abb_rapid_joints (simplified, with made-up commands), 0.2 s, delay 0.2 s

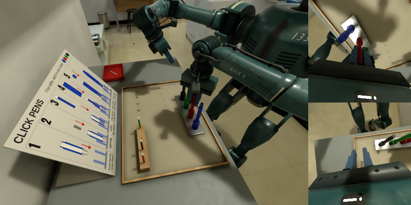R joints 108 54 -100 94 -51 111 -117, 376 -259 181, -51 15 -85, 29 96 0, 20. L joints 93 7 -84 89 93 -96 -75, 420 -43 112, 0 0 -100, 39 -92 0, 13. Torso joints 255. Base. Camera 737 209 503, -34 -61 -72, -85 52 -3
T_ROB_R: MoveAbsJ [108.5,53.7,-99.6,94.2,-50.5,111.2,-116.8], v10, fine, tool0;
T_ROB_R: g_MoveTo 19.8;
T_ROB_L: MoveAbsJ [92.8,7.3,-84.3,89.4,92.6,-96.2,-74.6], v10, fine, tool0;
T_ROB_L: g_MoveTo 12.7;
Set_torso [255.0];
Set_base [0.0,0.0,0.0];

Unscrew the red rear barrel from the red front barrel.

T_ROB_R: MoveAbsJ [108.1,53.9,-99.8,94.3,-50.8,110.8,-117.0], v10, fine, tool0;
T_ROB_L: MoveAbsJ [92.9,7.3,-84.9,89.5,92.4,-95.6,-23.6], v20, fine, tool0;
T_ROB_L: g_MoveTo 7.8;
Set_torso [258.0];
